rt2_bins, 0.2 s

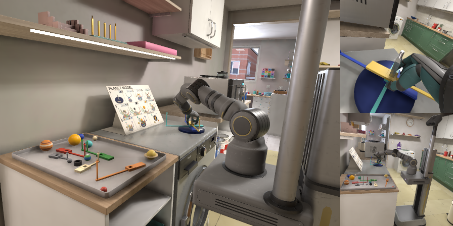R 455 -474 49, 26 -37 -89, -79 -61 2, 24, tips 12 14 104, 12 65 105, 5 37 62. Base. Camera -22 723 348, 46 -87 -18, -88 -48 5

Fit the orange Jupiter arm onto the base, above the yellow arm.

0 128 128 143 128 128 128 176 128 128 128 128 128 128 128 128 128 128 128 128
